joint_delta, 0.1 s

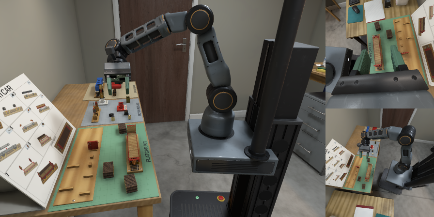R joints 3 15 102 51 86 59, 458 123 228, -18 78 -59, 97 22 0, 50. Torso joints 462. Base. Camera 274 815 477, 3 -91 -42, -100 -4 1

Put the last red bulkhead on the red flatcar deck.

R465574384515504554500 B500500500
